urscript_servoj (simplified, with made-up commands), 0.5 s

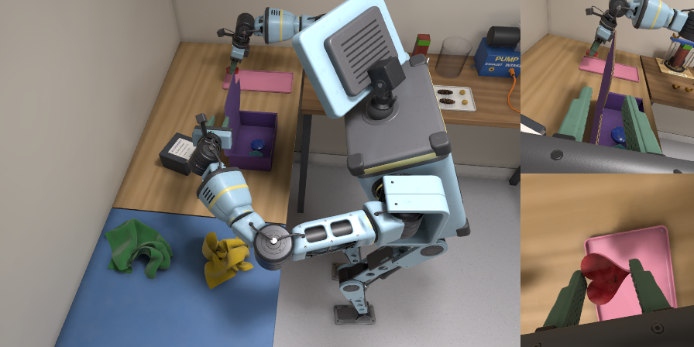R joints 113 68 -87 68 -92 72 2, 584 -580 96, 31 -1 -95, -3 -100 0, 48. L joints 112 23 -78 79 -38 46 -59, 561 -80 283, -6 -96 -26, -100 7 -1, 34. Torso joints 422. Base. Camera 351 835 1207, 6 -61 -79, -100 -6 -3
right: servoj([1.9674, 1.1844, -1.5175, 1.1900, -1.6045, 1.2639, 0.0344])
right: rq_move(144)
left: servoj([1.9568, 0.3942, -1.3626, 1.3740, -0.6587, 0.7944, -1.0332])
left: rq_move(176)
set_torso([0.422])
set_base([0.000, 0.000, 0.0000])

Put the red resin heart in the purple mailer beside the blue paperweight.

right: servoj([1.9946, 1.2443, -1.4907, 1.2560, -1.4799, 1.3198, -0.3412])
right: rq_move(168)
left: servoj([1.9593, 0.3948, -1.3627, 1.3749, -0.6588, 0.7942, -1.0312])
